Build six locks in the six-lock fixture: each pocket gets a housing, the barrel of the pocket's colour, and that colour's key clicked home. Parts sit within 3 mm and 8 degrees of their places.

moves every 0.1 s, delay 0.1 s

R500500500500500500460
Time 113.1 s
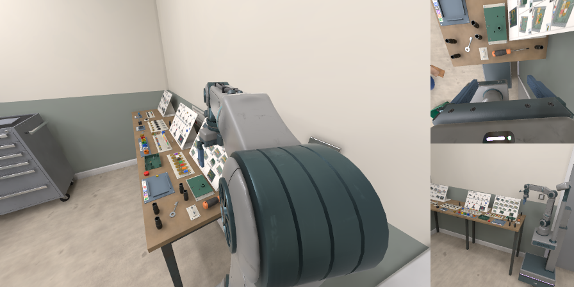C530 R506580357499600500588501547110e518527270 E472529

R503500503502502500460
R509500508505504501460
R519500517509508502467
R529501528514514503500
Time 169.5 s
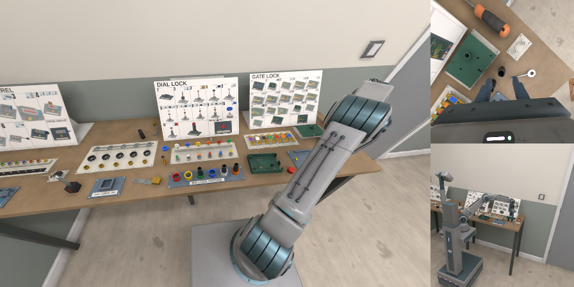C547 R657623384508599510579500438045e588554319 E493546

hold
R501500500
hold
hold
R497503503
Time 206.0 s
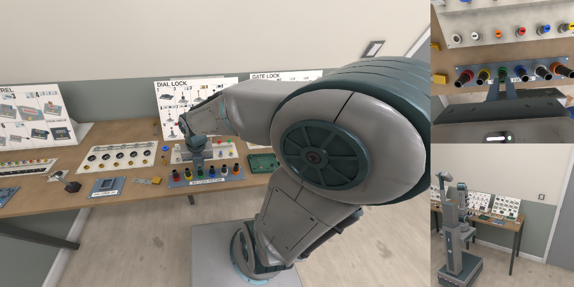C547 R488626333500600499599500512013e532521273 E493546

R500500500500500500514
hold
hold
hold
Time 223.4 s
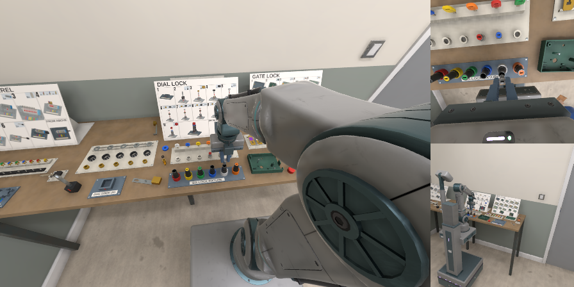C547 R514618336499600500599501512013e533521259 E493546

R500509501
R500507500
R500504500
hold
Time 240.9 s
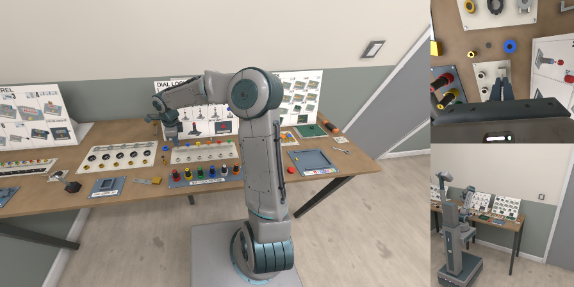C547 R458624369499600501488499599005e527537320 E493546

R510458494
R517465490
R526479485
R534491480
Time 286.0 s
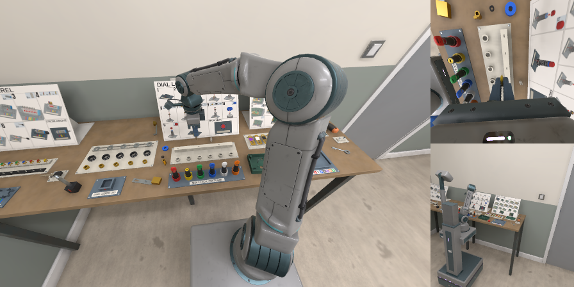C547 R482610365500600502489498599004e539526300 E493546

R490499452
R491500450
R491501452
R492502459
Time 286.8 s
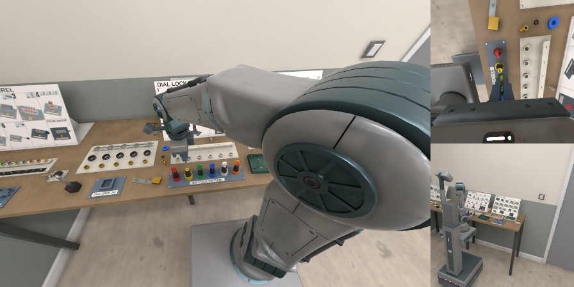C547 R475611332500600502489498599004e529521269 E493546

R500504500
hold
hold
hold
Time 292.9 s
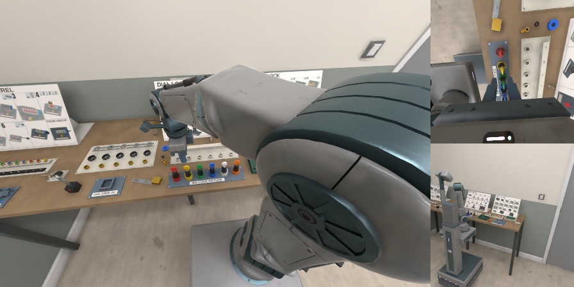C547 R476606332500600502488498599022e527521264 E493546

done
